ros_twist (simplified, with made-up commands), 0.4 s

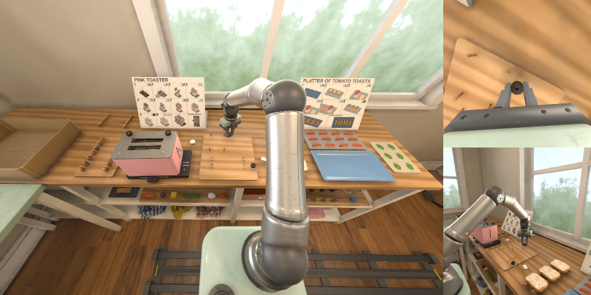R 623 100 866, -1 0 -100, 53 -85 0, 25. Base. Camera 10 150 1481, 64 0 -77, 0 -100 0

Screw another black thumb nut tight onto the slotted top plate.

twist: {linear: {x: -0.081, y: 0.096, z: 0.094}, angular: {x: 0.00, y: -0.01, z: 1.11}}
gripper: {position: 0.015}
cmd_vel: {linear: {x: 0.000, y: 0.000}, angular: {z: 0.000}}
